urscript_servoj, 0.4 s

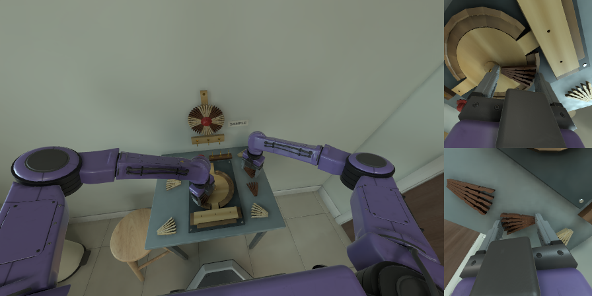R joints 82 43 80 86 -69 -88 -60, 546 -213 820, -1 0 -100, 75 66 0, 71. L joints 100 20 61 104 -68 -72 -33, 432 27 836, 3 -2 -100, -71 70 -3, 77. Torso joints 745. Base. Camera 129 -10 1461, 68 -9 -73, -13 -99 0
servoj([1.4311, 0.7430, 1.3897, 1.5097, -1.2034, -1.5368, -1.0529]) # right
rq_move(62) # right
servoj([1.7453, 0.3491, 1.0601, 1.8153, -1.1847, -1.2606, -0.5819]) # left
rq_move(45) # left
set_torso([0.745])
set_base([0.000, 0.000, 0.0000])

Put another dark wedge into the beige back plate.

servoj([1.4958, 0.7630, 1.3875, 1.5930, -1.1566, -1.5934, -0.9798]) # right
rq_move(89) # right
servoj([1.7825, 0.3862, 1.0866, 1.8610, -1.1465, -1.3023, -0.5779]) # left
set_base([0.000, 0.000, 0.0003])
